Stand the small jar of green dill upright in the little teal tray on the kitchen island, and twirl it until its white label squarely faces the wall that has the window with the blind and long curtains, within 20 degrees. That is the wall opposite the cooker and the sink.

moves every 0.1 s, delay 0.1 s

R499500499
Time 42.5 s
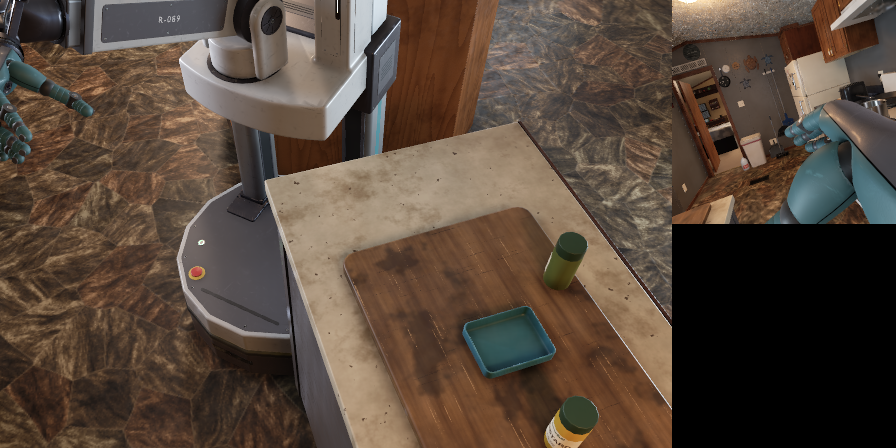C550 R415632402582540458471465411093t515490622i521603619m504605623r487605619l472601598e394634465

R505503493501499501500t500504500i500497501m500496500r500496500l500498501
R515507484502498502500t500507500i500494502m500493500r500493500l500495503
R526510476502498502500t500510500i500491503m500490500r500490500l500493504
R535512471503497503500t500511500i500490503m500489500r500489500l500494503
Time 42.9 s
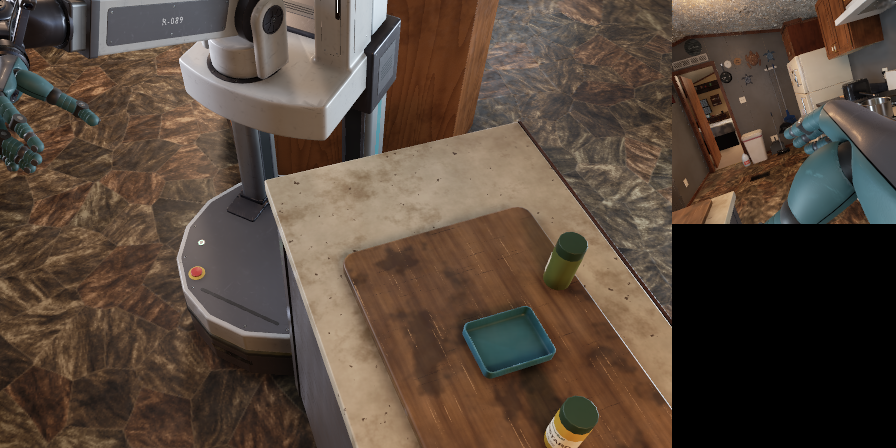C550 R419634398582542461474466410090t515495622i521600620m504600623r488600620l472598600e396634462

R540514470504496504500t500506501i500497501m500498500r500495500
R542515470504496504500t501524499i499489502m500493500r500495500l501496502
R544514472504497503500t500501500i500498500m500498500r500499500l500498501
R545514475504497503500t500503500i500496501r500498500l500497501
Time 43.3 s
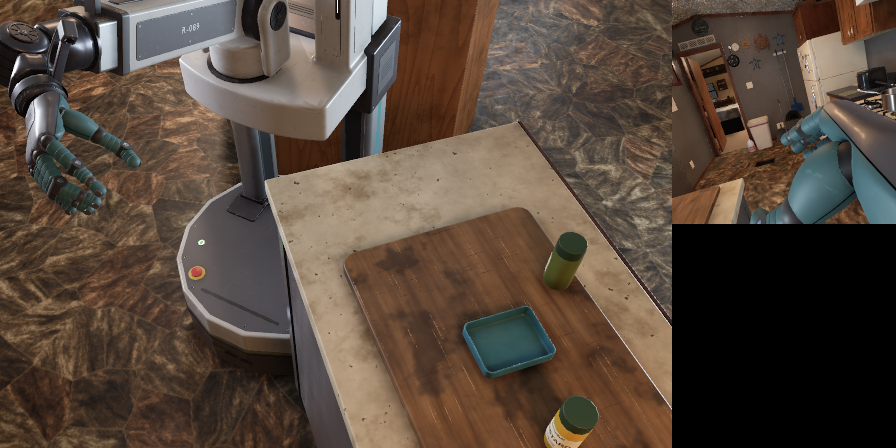C550 R437640386581548468481470407065t515511623i521590623m504592623r488592620l472593603e408635450

R546514477503497504500t501515498i500489501m500492500
R547514479503497504500t500496499i500501500m500499500
R549514482504497504500
R549514484504496504500
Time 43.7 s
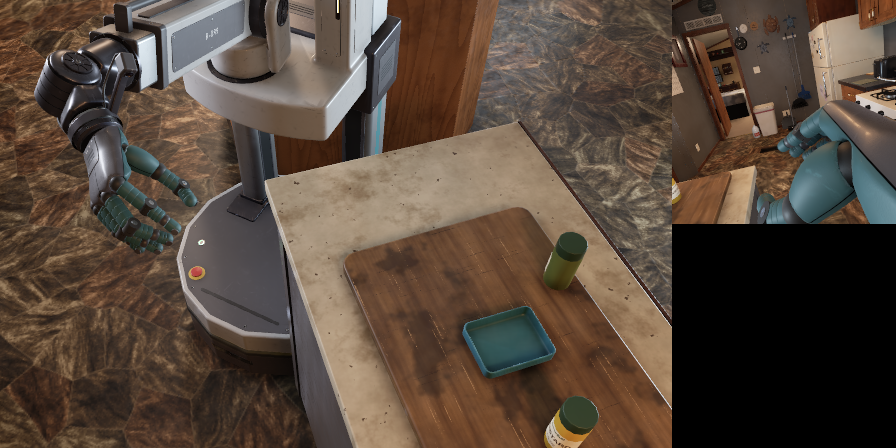C550 R457646377580554474487474404056t516515622i521585623m504587623r488591620l472590604e422637440

R549513486503496503500
R550513489503497503500
R551513492503497503500
R551513494504497503500
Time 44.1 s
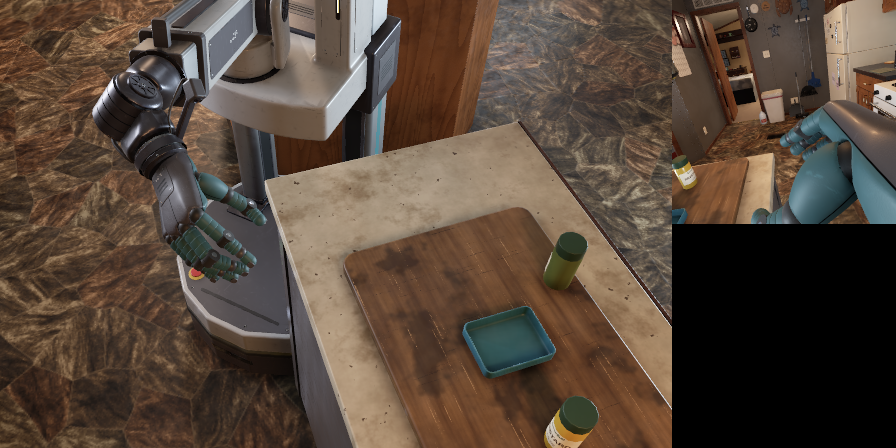C550 R479653372578560481493478403069t515506622i521590623m504590623r488591620l472590604e439639432

R550513496504497503500
R551514498503496504500
R551513500503496504500
R550513503503497503500
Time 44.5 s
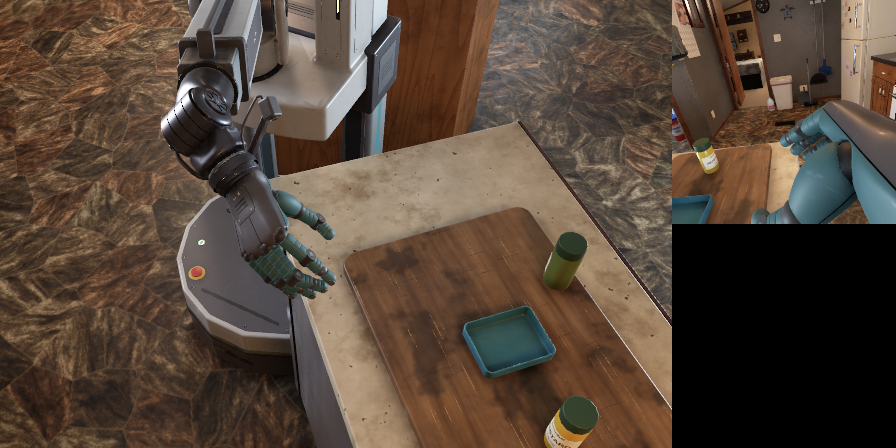C550 R501659371575565489500483401069t515506622i521590623m504590623r488591620l472590604e456640428

R550512505503497503500
R550512507503497503500
R550512510503497503500
R549512512503497503500
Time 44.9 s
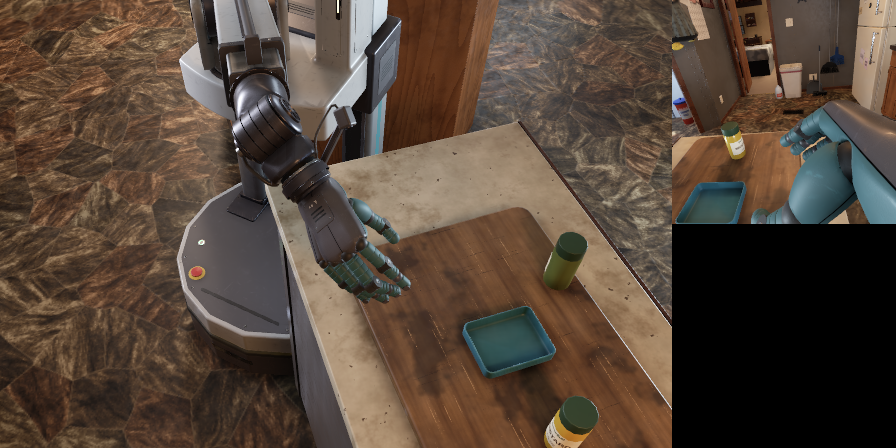C550 R523664374572569495505488401069t515506622i521590623m504590623r488591620l472590604e474642427

R548512514504496503500
R548512516504496503500
R548512518503497503500
R547512520503497502500
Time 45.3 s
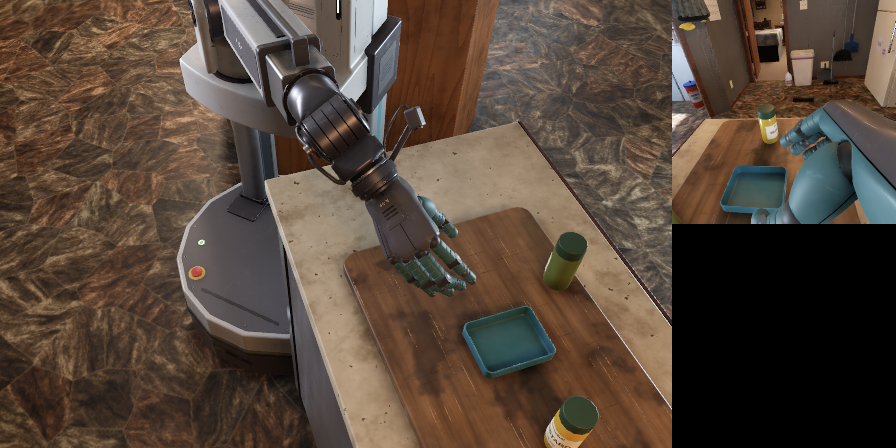C550 R544670381569572502510493401069t515506622i521590623m504590623r488591620l472590604e492643428

R545512521503497502500
R544511523503497503500
R539510522503497503500
R532508520502497502500
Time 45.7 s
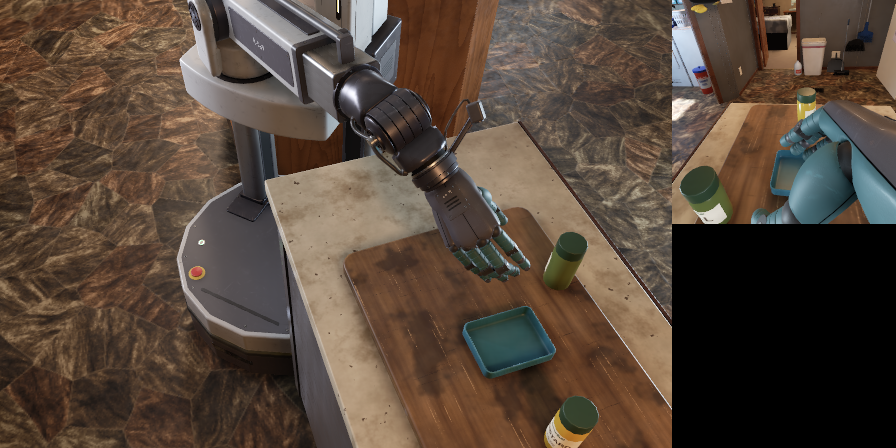C550 R562675389566575507514497401069t515506622i521590623m504590623r488591620l472590604e509646433

R520505513501498501500
R508501506
hold
hold
